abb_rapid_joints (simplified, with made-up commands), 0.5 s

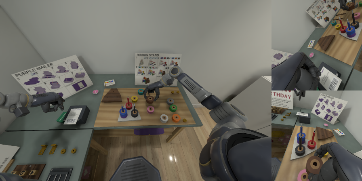R joints 51 67 -76 75 103 -81 -33, 486 -174 133, -35 19 -92, 50 86 -1, 47, tips 15 15 124, 24 77 125, 6 77 125, -10 40 61, -21 40 55. L joints 78 57 -53 103 77 -95 -26, 433 349 211, 0 0 -100, -82 57 -1, 0, tips 21 -44 80, 18 -48 124, 6 -44 75, -10 -40 66, -23 -38 59. Torso joints 580. Base. Camera 112 -12 640, 67 -10 -73, -15 -99 0
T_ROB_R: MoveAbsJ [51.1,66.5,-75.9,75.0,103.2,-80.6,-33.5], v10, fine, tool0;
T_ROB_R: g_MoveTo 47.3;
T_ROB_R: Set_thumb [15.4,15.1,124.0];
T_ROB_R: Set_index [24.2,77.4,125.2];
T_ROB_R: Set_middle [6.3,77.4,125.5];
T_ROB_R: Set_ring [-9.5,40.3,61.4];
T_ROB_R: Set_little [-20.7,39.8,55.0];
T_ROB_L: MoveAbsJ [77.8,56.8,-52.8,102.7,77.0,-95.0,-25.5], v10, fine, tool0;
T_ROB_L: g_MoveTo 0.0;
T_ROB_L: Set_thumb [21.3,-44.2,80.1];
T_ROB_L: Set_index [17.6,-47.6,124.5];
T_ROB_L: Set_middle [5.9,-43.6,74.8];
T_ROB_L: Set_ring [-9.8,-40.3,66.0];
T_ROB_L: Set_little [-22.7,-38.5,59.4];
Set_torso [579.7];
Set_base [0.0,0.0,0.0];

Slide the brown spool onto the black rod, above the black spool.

T_ROB_R: MoveAbsJ [43.7,72.5,-73.6,90.9,102.5,-75.3,-9.2], v300, fine, tool0;
T_ROB_R: g_MoveTo 32.7;
T_ROB_R: Set_thumb [16.2,26.4,122.4];
T_ROB_R: Set_index [23.6,71.1,124.5];
T_ROB_R: Set_middle [6.2,70.9,124.0];
T_ROB_R: Set_ring [-9.5,40.1,57.5];
T_ROB_R: Set_little [-20.9,40.5,52.2];
T_ROB_L: Set_thumb [21.0,-43.9,79.8];
T_ROB_L: Set_index [17.6,-47.5,124.7];
T_ROB_L: Set_middle [5.9,-43.6,74.7];
T_ROB_L: Set_ring [-10.2,-40.5,65.6];
T_ROB_L: Set_little [-22.7,-38.5,59.3];
Set_base [-0.1,-0.1,0.0];
